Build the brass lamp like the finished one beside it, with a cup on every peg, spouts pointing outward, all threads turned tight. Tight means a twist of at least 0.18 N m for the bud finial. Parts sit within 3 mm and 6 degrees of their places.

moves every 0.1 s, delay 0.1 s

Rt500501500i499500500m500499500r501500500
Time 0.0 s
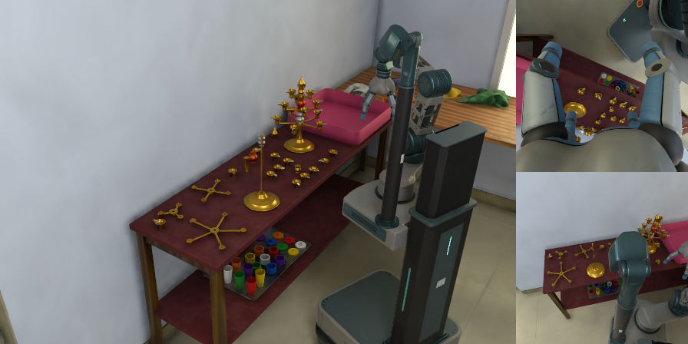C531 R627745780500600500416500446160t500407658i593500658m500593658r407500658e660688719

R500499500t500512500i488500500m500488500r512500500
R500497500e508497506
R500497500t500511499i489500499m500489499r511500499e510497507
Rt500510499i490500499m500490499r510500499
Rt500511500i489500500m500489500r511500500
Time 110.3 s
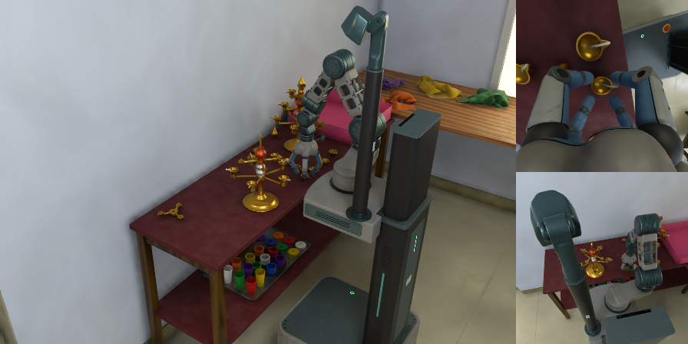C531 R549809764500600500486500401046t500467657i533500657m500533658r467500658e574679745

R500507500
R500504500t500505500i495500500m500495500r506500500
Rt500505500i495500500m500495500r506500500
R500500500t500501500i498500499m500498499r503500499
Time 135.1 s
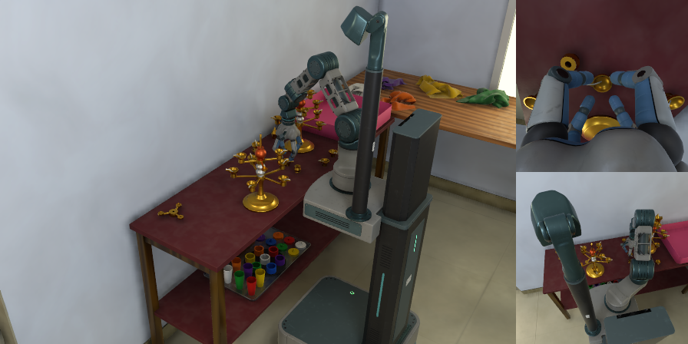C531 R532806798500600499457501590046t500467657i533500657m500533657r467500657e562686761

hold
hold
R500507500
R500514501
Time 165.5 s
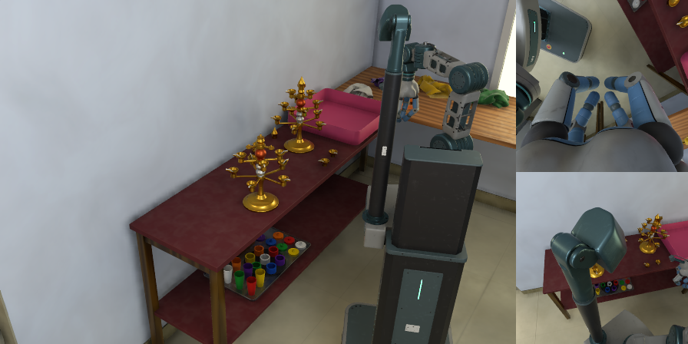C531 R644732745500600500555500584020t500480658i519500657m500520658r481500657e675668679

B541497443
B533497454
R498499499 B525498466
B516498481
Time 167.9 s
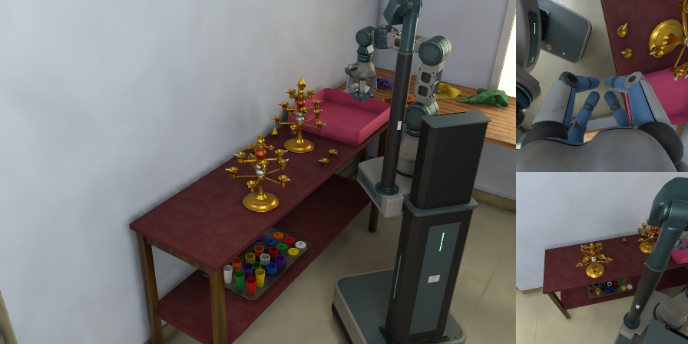C531 R605732795500600500510500600020t500480658i519500657m500520658r481500657e664668752

B533504582
B532503578
B531503575
B530503573
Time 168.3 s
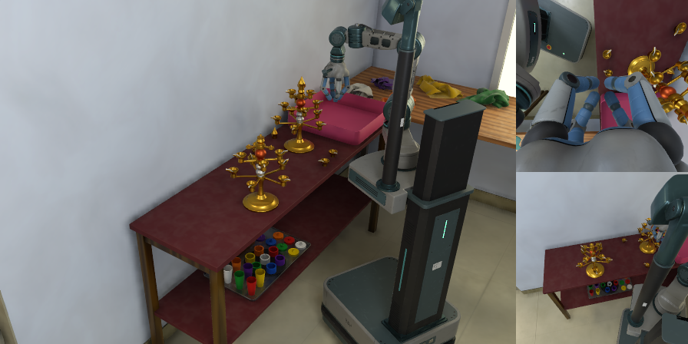C531 R577732793500600500484500599020t500480658i519500657m500520658r481500657e645668767

B528503568
B526503562
B524503556
B522502550
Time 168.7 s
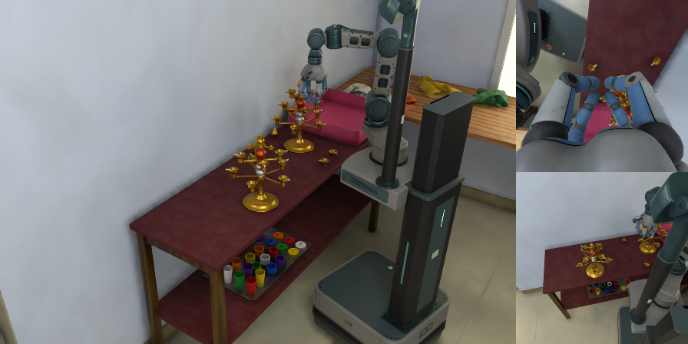C531 R557732787500600500465500594020t500480658i519500657m500520658r481500657e626668775

B519502544
B517502539
B514502534
B511502526
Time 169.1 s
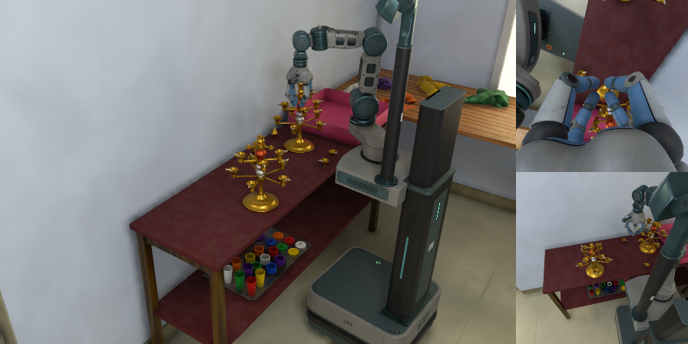C531 R540732779500600500450500586020t500480658i519500657m500520658r481500657e612668779

R501500501 B508502520
B505501513
B502501507
R501499500
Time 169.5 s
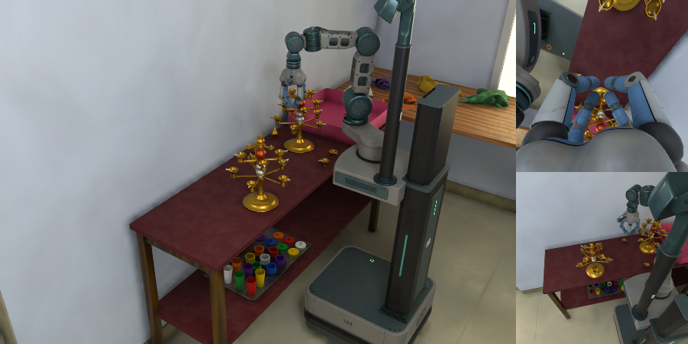C531 R534732776500600500445500583020t500480658i519500657m500520658r481500657e606668780

hold
hold
hold
hold
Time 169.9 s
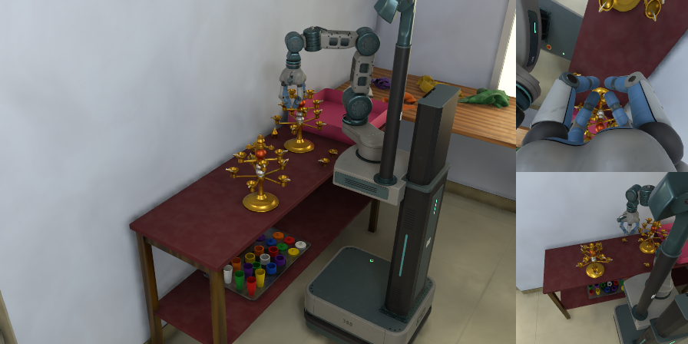C531 R534732776500600500444500583020t500480658i519500657m500520658r481500657e606668780

hold
B500500500
R499500501
R494501503
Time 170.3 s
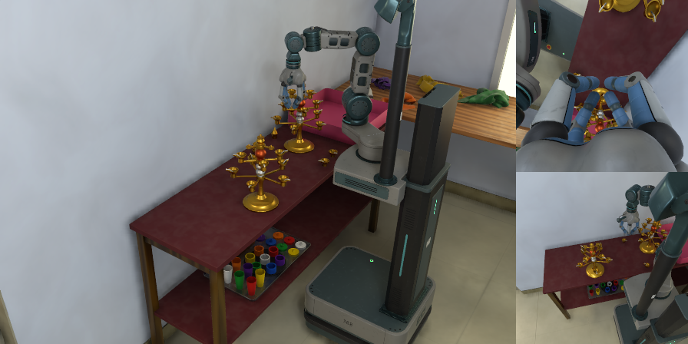C531 R534732775500600500444500583020t500480658i519500657m500520658r481500657e606668780

R487502507500501500500
R479504511500502500500
R473506515500503500500e474500495
R468508520500503500500e468501494
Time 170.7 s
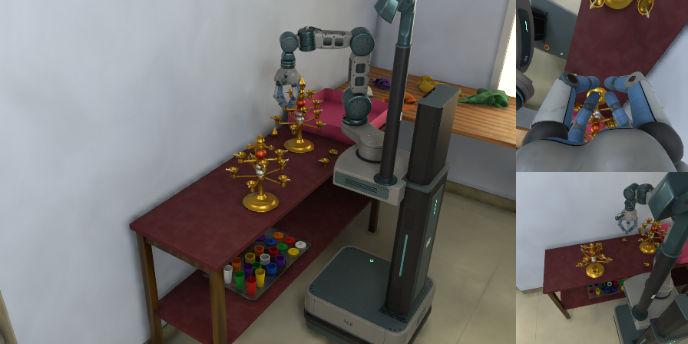C531 R527733779500600499446500584020t500480658i519500657m500520658r481500657e601668779

R464511524500503500500e463502495
R462513529501504500500e460504498
R462515534501504501500e459505500
R464517537501504501500e459507502
